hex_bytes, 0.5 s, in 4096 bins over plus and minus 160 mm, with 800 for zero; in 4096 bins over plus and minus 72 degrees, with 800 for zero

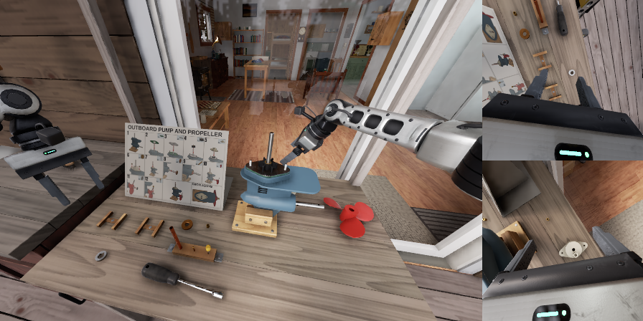R 182 332 501, -42 84 33, 51 -8 85, 110. L -382 290 267, 26 94 -22, -64 0 -77, 56. Base. Head 9 36. Camera 522, 0 59 80, 100 0 0

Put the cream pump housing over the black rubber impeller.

3FA8AFB957777B79D00008008008008008008007D7800800800800800
